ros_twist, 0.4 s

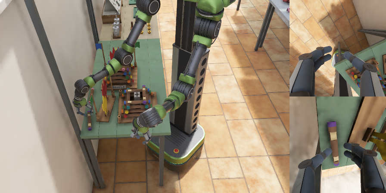R 664 -289 885, -15 23 -96, -80 54 26, 30, tips 0 -24 145, 12 23 146, -12 23 147. L 660 249 1083, 0 0 -100, 13 -99 0, 30, tips 0 24 146, 12 -23 147, -12 -23 147. Base. Camera 1201 845 2203, -49 -51 -71, -69 73 -4

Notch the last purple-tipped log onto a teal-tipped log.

right_twist: {linear: {x: 0.001, y: 0.001, z: -0.013}, angular: {x: 0.00, y: 0.00, z: 0.00}}
right_gripper: {position: 0.030}
right_thumb: {thumb_x: 0.000, thumb_y: 0.000, thumb_z: 0.000}
right_index: {index_x: 0.000, index_y: 0.000, index_z: 0.000}
right_middle: {middle_x: 0.000, middle_y: 0.000, middle_z: 0.000}
left_twist: {linear: {x: 0.000, y: 0.000, z: 0.000}, angular: {x: 0.00, y: 0.00, z: 0.00}}
left_gripper: {position: 0.030}
left_thumb: {thumb_x: 0.000, thumb_y: 0.000, thumb_z: 0.000}
left_index: {index_x: 0.000, index_y: 0.000, index_z: 0.000}
left_middle: {middle_x: 0.000, middle_y: 0.000, middle_z: 0.000}
cmd_vel: {linear: {x: 0.000, y: 0.000}, angular: {z: 0.000}}
